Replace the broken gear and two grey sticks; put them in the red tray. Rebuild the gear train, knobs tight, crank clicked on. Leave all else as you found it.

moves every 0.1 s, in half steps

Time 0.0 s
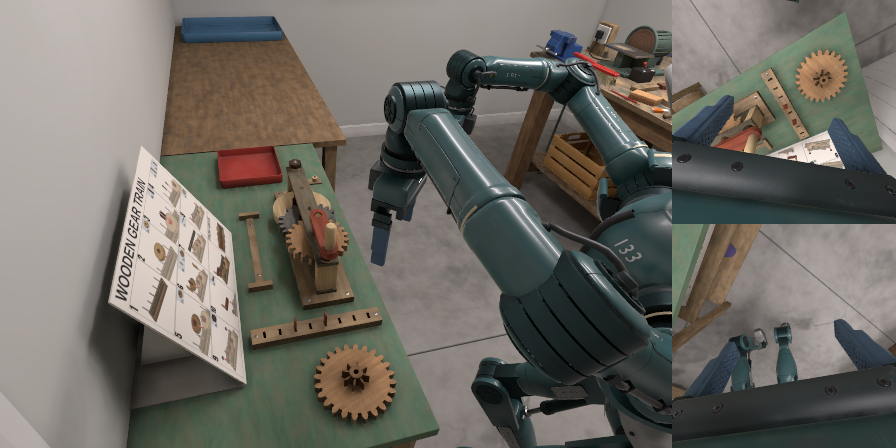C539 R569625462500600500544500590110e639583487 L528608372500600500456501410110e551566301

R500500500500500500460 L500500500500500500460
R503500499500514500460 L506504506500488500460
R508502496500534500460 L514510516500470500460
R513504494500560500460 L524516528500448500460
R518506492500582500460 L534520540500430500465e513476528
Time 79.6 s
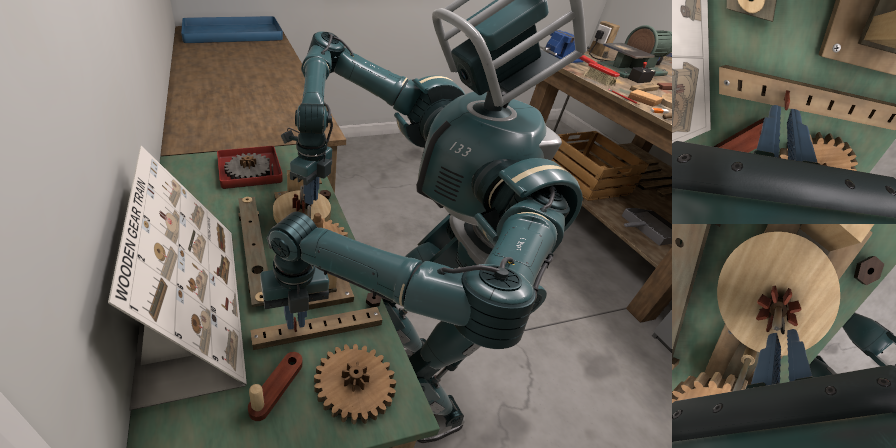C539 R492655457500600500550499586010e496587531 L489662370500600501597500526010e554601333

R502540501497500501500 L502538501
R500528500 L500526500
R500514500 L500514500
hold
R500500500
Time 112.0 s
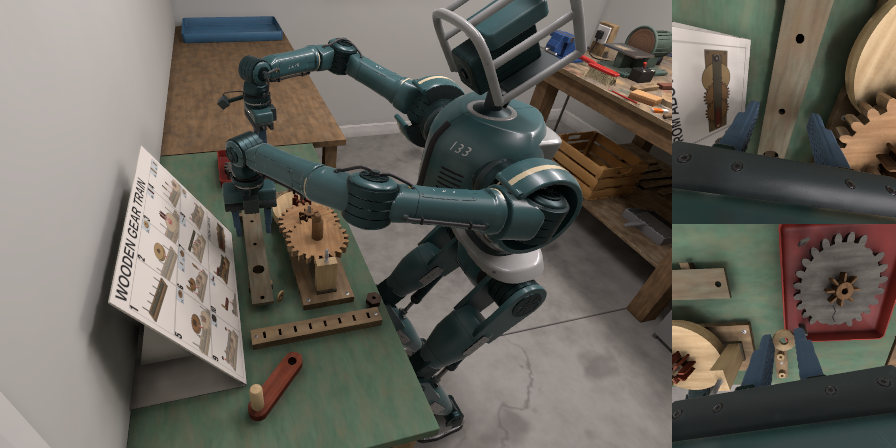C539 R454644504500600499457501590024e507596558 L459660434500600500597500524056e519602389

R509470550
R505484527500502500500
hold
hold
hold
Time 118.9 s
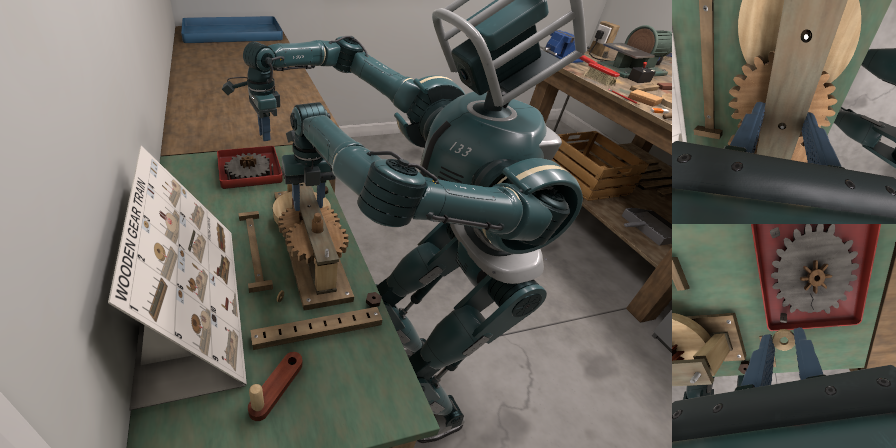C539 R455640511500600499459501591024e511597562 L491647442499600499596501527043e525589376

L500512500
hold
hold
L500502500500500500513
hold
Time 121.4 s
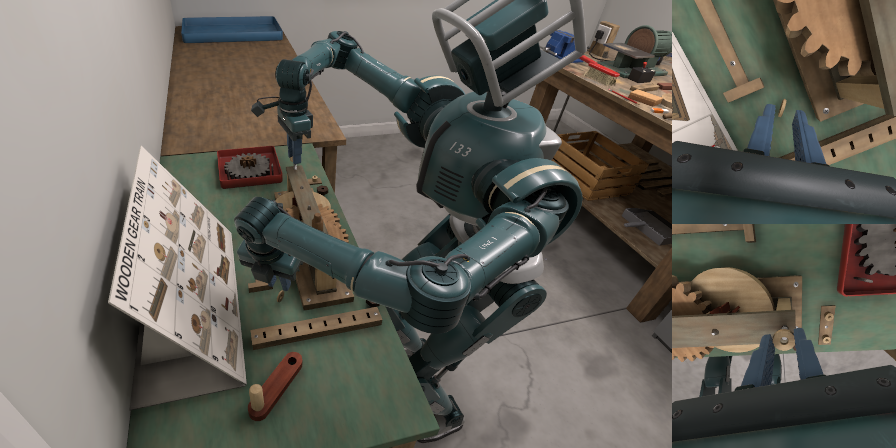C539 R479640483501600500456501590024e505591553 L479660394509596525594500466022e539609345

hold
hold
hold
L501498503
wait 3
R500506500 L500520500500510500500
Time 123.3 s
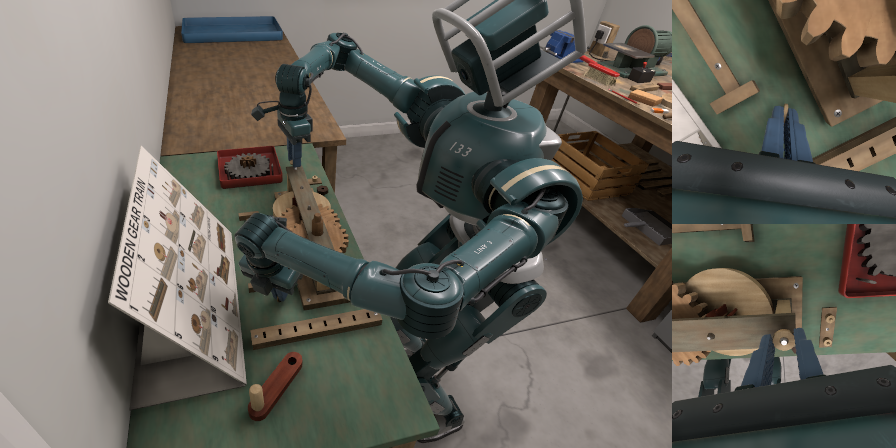C539 R479643483501600500456501590024e505592554 L479669395511596524590500457004e538613345

hold
hold
hold
R500500500498500499500 L499492491489486496500
R500502500 L499488480476470489500
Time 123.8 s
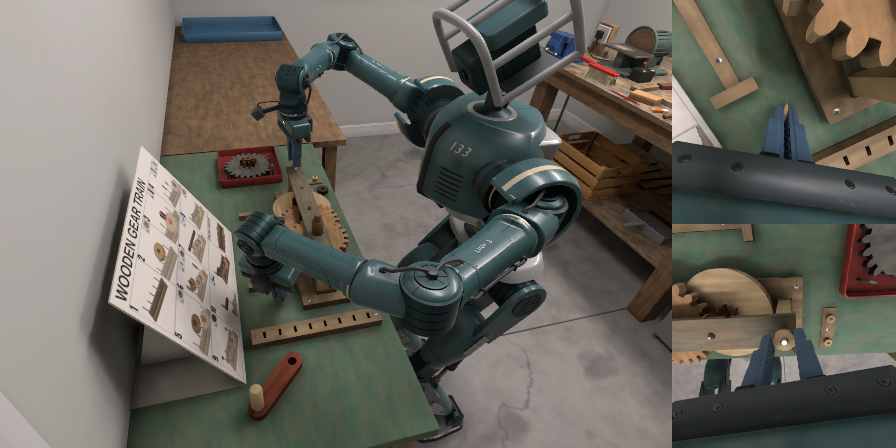C539 R479643483501600499456501590024e505592554 L479668393511597520593497464004e538613346

R500510500 L499490472466456481500
R500518500501500498500 L500500470464452476500
R500522500 L503506475470460478500
R500520500 L502510482478474484540
L502508490488488491540
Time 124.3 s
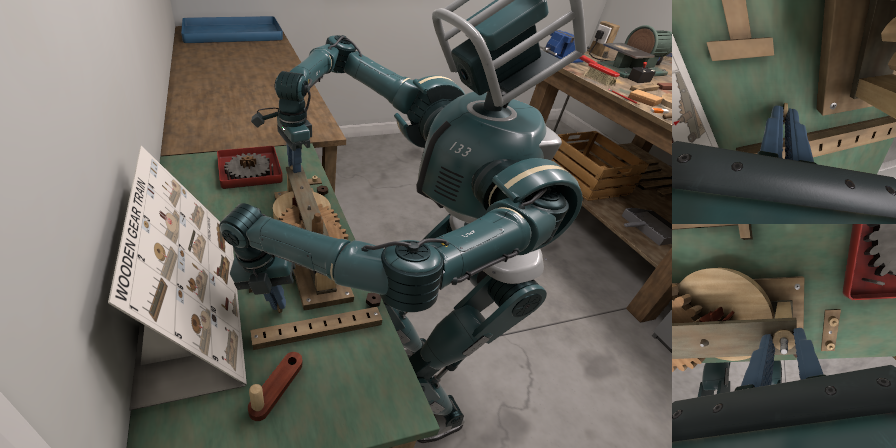C539 R479647483502600499456501590024e505594554 L479669387525597501597475499010e532609353

L501504496497496497540
R500502500 L500500500500500500534
hold
hold
hold
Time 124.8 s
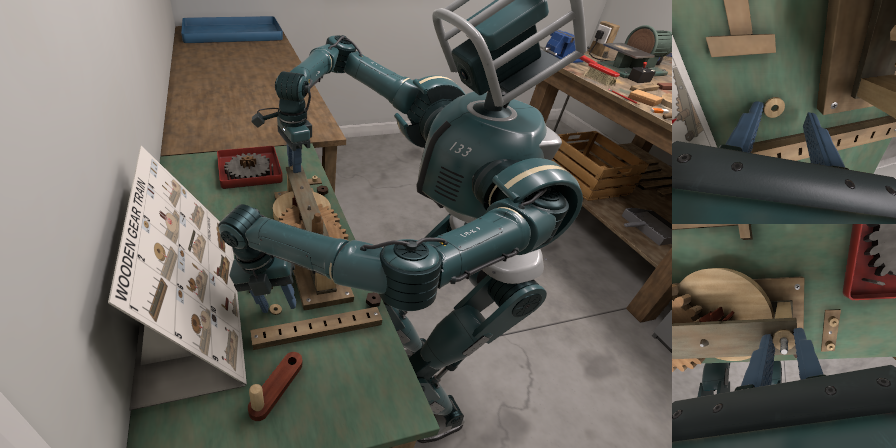C539 R479647483501600499456501590024e505594554 L479669387526597501597474500048e532609354

hold
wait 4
L500502500
hold
hold
hold
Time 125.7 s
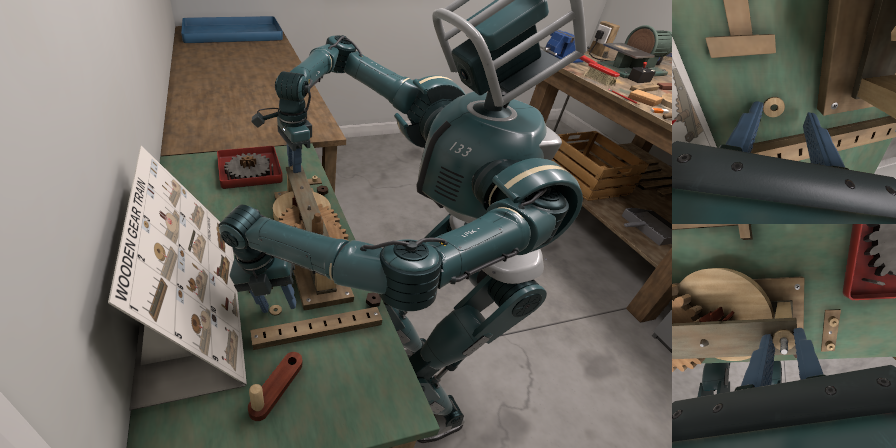C539 R479647483501600499456501590024e505594554 L479669387526597501597474500048e532609354

R500502500500500500518
hold
hold
hold
R500488500 L500492500499500502500
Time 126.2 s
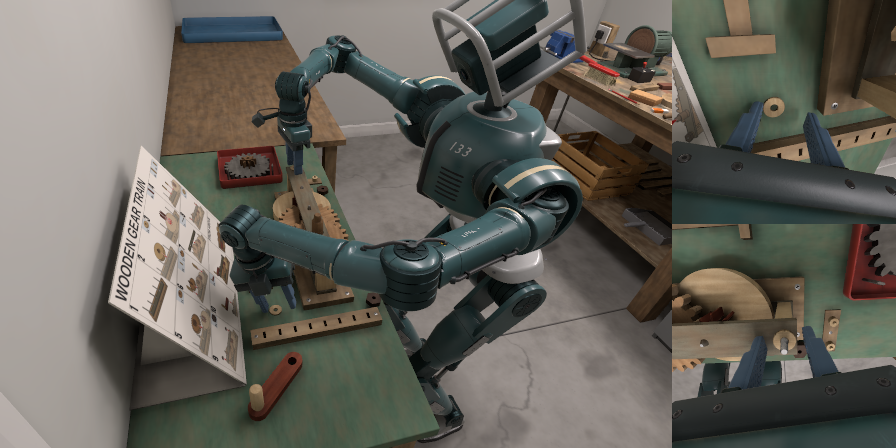C539 R479647483501600499456501590042e505594554 L479669387526597501597474500048e532609354

R502462501 L498480499501498504500
R507450505500498500500 L493472502501494515494
R516464510500492500500 L487476502499490527500
R529502519500482500503 L485482501499490532500e526478469
R545546527499474502500e525520537 L487488502500490530500
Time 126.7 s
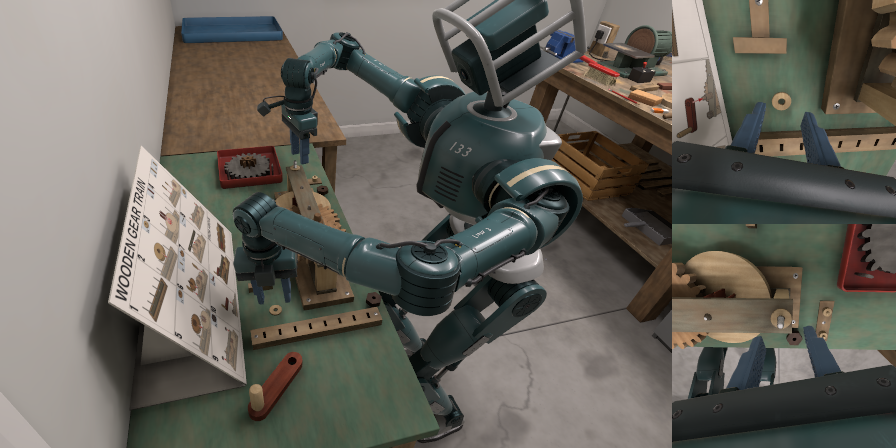C539 R483642486501600499448501586045e507593556 L477664387507600501600493506042e536605349

R555580535500470500500e530534545 L491494501499492521500
R561596537500466500500e534546548 L496498501
R554588534500468500500e532542541
R542568526500476500500
R526540516500486500500
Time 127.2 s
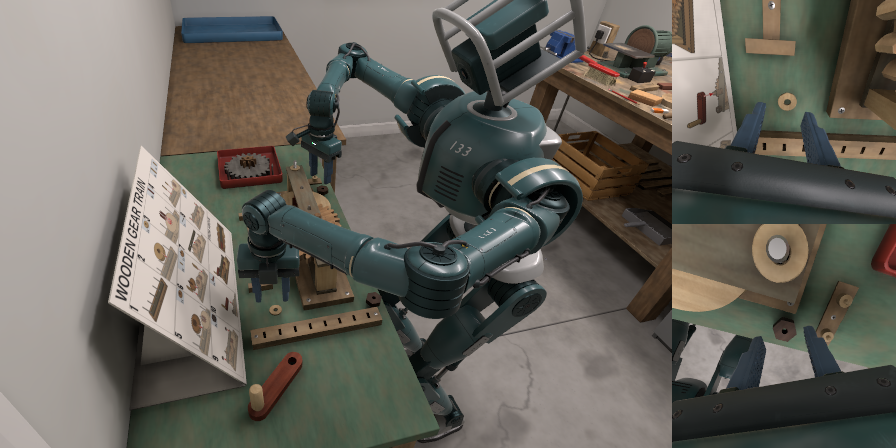C539 R497662494501600499428501570045e515602567 L476663387500600500600500509042e538604346

R512518507
hold
hold
hold
R499524502 L504512501499488502500
R499548502502500501500 L506524500499476502500
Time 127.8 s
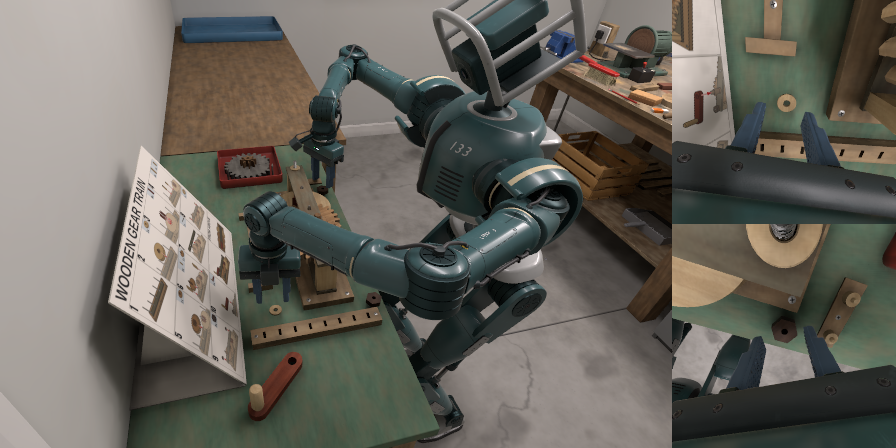C539 R497667495501600499428501569045e516604568 L476665387499600500599500515042e538604346

R499552502 L506536500500474500500
R500540500 L504538499502480501500
R500522500 L502534501
L503526499500496500500
L500514500
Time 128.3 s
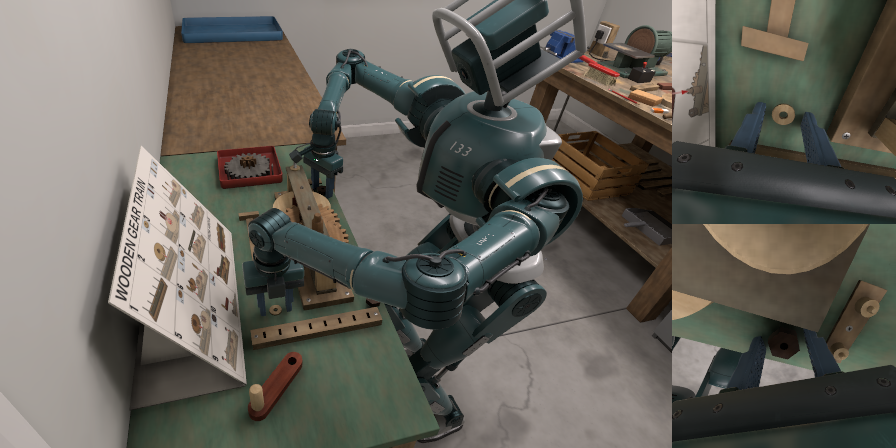C539 R497674495501600500427501569045e515607567 L477673387499600501596500527042e539608345

hold
R500500500500502500473 L500502500500500500472
hold
hold
hold
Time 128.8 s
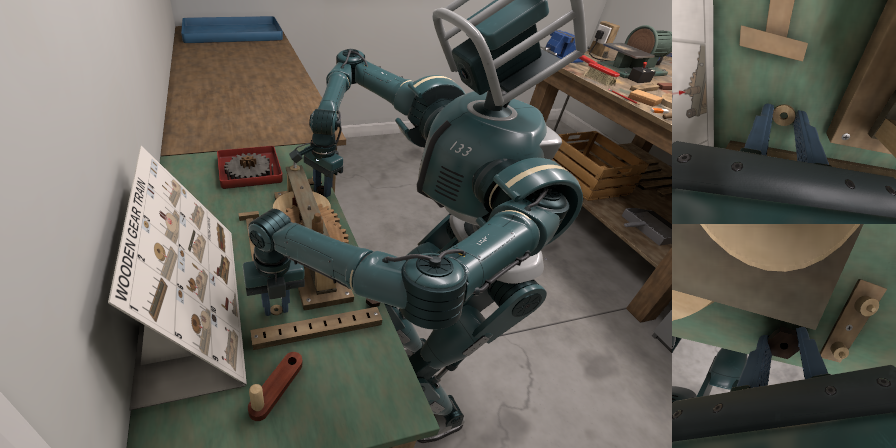C539 R497674495501600500428501570030e515607567 L477673388500600501596500527025e539608345

hold
hold
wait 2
L502476501
L509450505
L523422513
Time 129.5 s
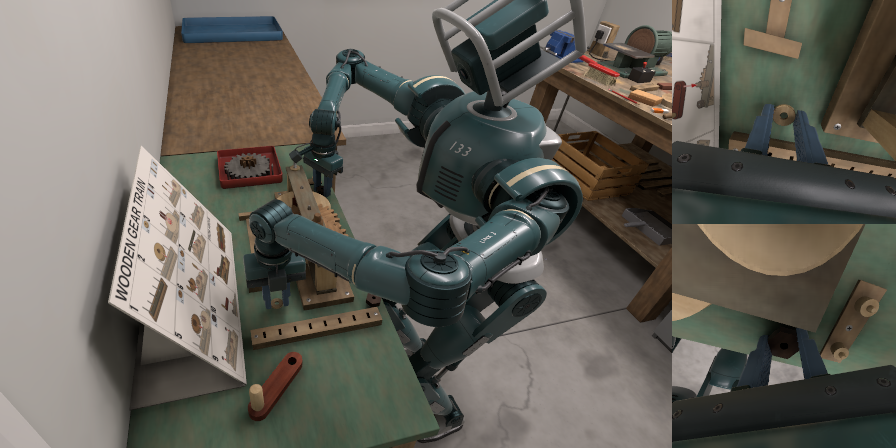C539 R497674495501600500428501569029e515607567 L478666388499600501596500527025e539606345

L540410519
L551400525
L556402529
L561408531e524450494
L565416532e523452496
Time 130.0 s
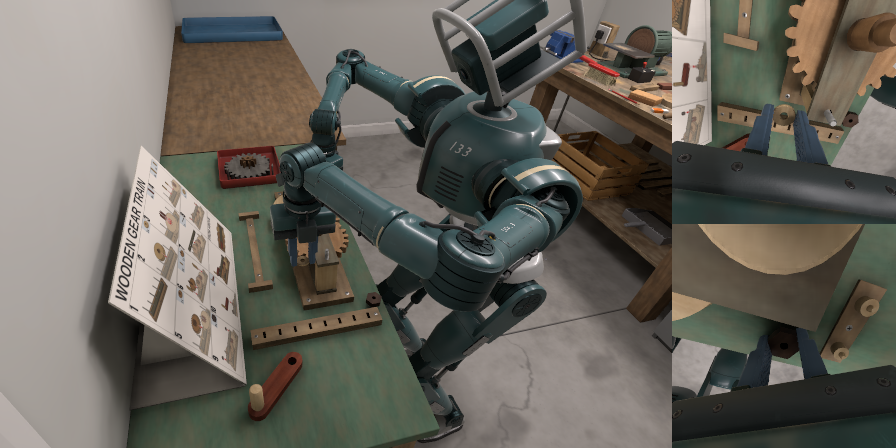C539 R497674495501600500428501569029e515607567 L493641395499600500596501526025e545594342

L561442531e518466496
L552472527
L534504517
L518522509
L506522502
